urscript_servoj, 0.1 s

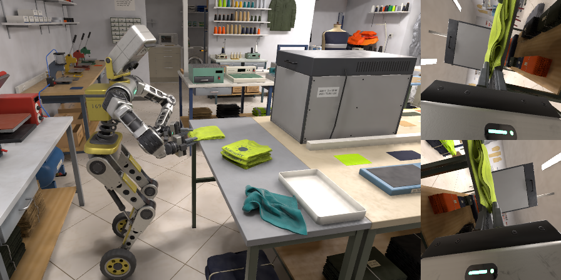R joints 60 51 -118 120 -69 -67 33, 426 -100 863, 88 47 9, -9 -2 100, 9. L joints 59 29 -119 118 -53 -92 18, 412 34 863, 96 -27 8, 9 0 -100, 9. Torso joints 355. Base. Camera 332 -1552 1457, 11 92 -38, 99 -11 2
servoj([1.0535, 0.8843, -2.0658, 2.0959, -1.1956, -1.1632, 0.5834]) # right
rq_move(234) # right
servoj([1.0218, 0.5001, -2.0797, 2.0644, -0.9205, -1.6058, 0.3207]) # left
rq_move(235) # left
set_torso([0.355])
set_base([0.000, 0.000, 0.0000])

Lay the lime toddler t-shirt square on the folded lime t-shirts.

servoj([1.0560, 0.8870, -2.0645, 2.1022, -1.1866, -1.1592, 0.5799]) # right
rq_move(236) # right
servoj([1.0237, 0.5020, -2.0772, 2.0703, -0.9130, -1.6036, 0.3176]) # left
rq_move(236) # left
